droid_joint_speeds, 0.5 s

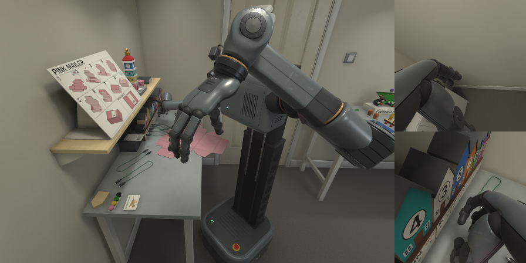R joints -31 31 39 88 8 -63 101, 159 -789 65, 34 -17 -92, -58 -81 -7, 11, tips 17 27 108, 26 66 109, 6 44 75, -13 40 67. L joints 62 72 -22 117 74 -101 50, 557 240 524, 0 0 -100, -100 0 0, 96, tips 17 13 122, 29 -106 123, 6 -107 125, -18 -107 121. Torso joints 734. Base. Camera 769 509 743, -53 -68 -51, -79 61 0

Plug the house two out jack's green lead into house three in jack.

[-0.24, -0.09, -0.02, 0.18, 0.27, 0.42, -0.40, 0.89, 0.000, 0.000, 0.000, 0.000, 0.000, 0.000, 0.000, 0.000, 0.000, 0.000, 0.000, 0.000, 0.00, 0.00, 0.00, 0.00, 0.00, 0.00, 0.00, 0.00, 0.000, 0.000, 0.000, 0.000, 0.000, 0.000, 0.000, 0.000, 0.000, 0.000, 0.000, 0.000, 0.000, 0.000, 0.000, 0.000]
